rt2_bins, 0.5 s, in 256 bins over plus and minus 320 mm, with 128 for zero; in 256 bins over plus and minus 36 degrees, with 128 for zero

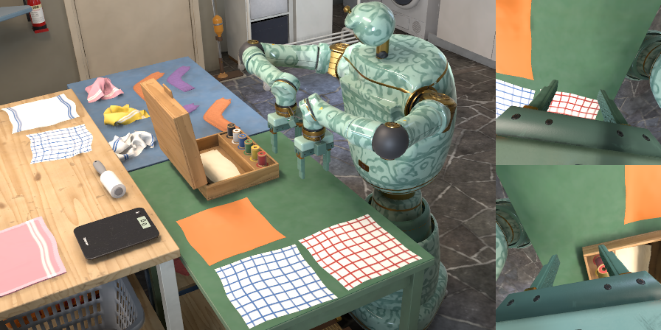R 413 -79 950, 2 1 -100, 100 0 2, 74. L 417 96 951, -1 0 -100, -100 0 1, 75. Base. Camera 1271 1464 1966, -36 -77 -52, -89 45 -5

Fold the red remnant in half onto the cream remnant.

0 128 128 128 128 128 128 83 128 128 128 128 128 128 82 128 184 128
